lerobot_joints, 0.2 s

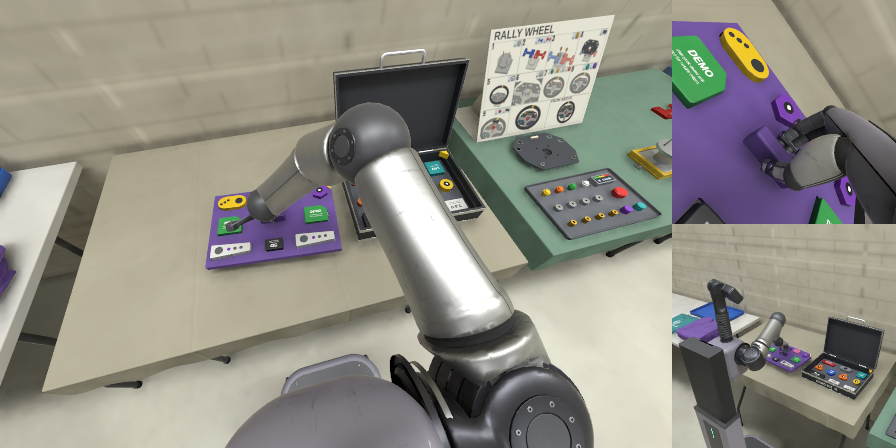R joints 114 -7 31 87 71 34 -69, 555 56 72, 0 0 -100, 100 1 0, 11, tips 14 28 104, 17 51 105, 4 51 105, -11 50 102. Torso joints 744. Base. Head -14 57. Camera 120 -18 663, 52 -13 -84, -25 -97 0
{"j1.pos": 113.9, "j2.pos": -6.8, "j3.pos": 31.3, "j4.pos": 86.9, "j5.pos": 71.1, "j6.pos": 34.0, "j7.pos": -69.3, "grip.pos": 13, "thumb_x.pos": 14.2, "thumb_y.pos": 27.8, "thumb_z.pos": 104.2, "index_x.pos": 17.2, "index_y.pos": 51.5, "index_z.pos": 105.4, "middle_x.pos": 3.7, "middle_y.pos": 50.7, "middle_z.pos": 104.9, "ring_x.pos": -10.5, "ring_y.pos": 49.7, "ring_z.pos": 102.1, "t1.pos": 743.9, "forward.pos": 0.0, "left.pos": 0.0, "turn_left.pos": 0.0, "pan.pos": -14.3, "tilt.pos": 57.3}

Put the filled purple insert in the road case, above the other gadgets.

{"j1.pos": 122.4, "j2.pos": -3.4, "j3.pos": 33.7, "j4.pos": 92.2, "j5.pos": 78.5, "j6.pos": 34.6, "j7.pos": -76.3, "grip.pos": 0, "thumb_x.pos": 14.6, "thumb_y.pos": 47.0, "thumb_z.pos": 96.5, "index_x.pos": 16.6, "index_y.pos": 39.5, "index_z.pos": 101.0, "middle_x.pos": 3.9, "middle_y.pos": 44.9, "middle_z.pos": 102.3, "ring_x.pos": -10.4, "ring_y.pos": 48.0, "ring_z.pos": 101.4, "t1.pos": 744.2, "forward.pos": 0.0, "left.pos": 0.0, "turn_left.pos": 0.0, "pan.pos": -14.4, "tilt.pos": 57.2}
